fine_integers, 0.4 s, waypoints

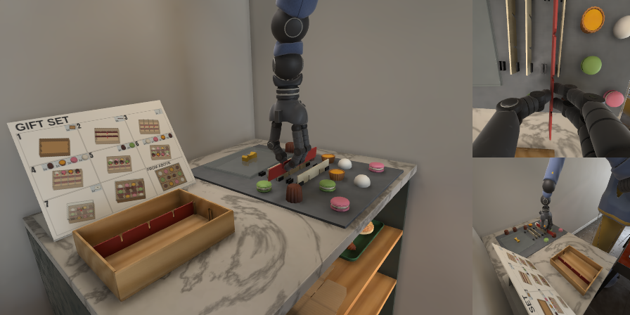R 17 -848 951, 1 -1 -100, -56 83 -1, 0, tips 0 -10 176, 15 9 178, -15 10 177. Base. Camera 308 -107 1225, -18 -94 -30, -98 21 -6
1710,-84804,95092,-9244,29981,-118,0,0,-956,17619,1517,936,17794,-1517,1008,17749,0,0,0

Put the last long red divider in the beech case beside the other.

15951,-77578,97555,-9162,30156,368,0,0,1454,16303,1517,-981,16928,-1517,-794,16875,0,0,3
